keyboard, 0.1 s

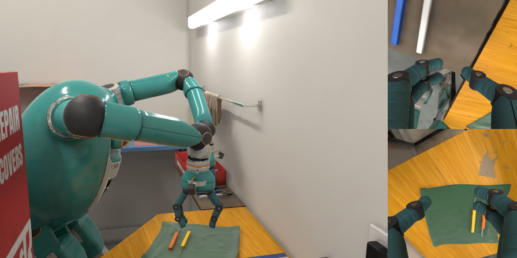R 10 427 943, -1 100 0, -98 -1 18, 61, tips 0 -39 145, 12 39 147, -12 38 147. L 53 498 1433, 2 100 3, 52 2 -86, 26, tips 0 22 145, 12 -21 147, -12 -21 147. Base. Camera 1276, 0 18 98, 100 0 0

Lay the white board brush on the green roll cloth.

L> d3 f3 w13 e2
